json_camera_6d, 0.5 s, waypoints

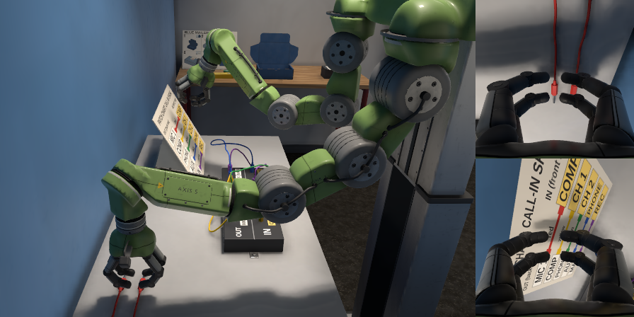R -179 -202 1395, -49 69 53, 84 22 50, 15, tips 18 -16 130, 18 16 131, -18 16 130, -18 -16 131. L -223 274 870, -3 90 43, -100 -1 -4, 15, tips 18 16 131, 18 -15 130, -18 -15 131, -18 15 131. Base. Camera 678, 3 -90 -43
{"right": {"position": [-0.179, -0.202, 1.395], "rotation": [-0.228, -0.692, 0.685, 0.840, 0.216, 0.498], "gripper": 0.015, "thumb": [0.018, -0.016, 0.130], "index": [0.018, 0.016, 0.131], "middle": [-0.018, 0.016, 0.130], "ring": [-0.018, -0.016, 0.131]}, "left": {"position": [-0.223, 0.274, 0.870], "rotation": [0.032, 0.431, -0.902, -0.999, -0.014, -0.042], "gripper": 0.015, "thumb": [0.018, 0.016, 0.131], "index": [0.018, -0.015, 0.130], "middle": [-0.018, -0.015, 0.131], "ring": [-0.018, 0.015, 0.131]}, "base": [0.000, 0.000, 0.000]}

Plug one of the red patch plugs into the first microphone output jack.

{"right": {"position": [-0.180, -0.202, 1.395], "rotation": [-0.228, -0.692, 0.685, 0.840, 0.215, 0.498], "gripper": 0.015, "thumb": [0.018, -0.016, 0.130], "index": [0.018, 0.015, 0.130], "middle": [-0.018, 0.016, 0.131], "ring": [-0.018, -0.016, 0.131]}, "left": {"position": [-0.226, 0.323, 0.895], "rotation": [0.032, 0.431, -0.902, -0.999, -0.013, -0.042], "gripper": 0.015, "thumb": [0.018, 0.016, 0.131], "index": [0.018, -0.015, 0.131], "middle": [-0.018, -0.015, 0.131], "ring": [-0.018, 0.015, 0.131]}, "base": [0.000, 0.000, 0.000]}
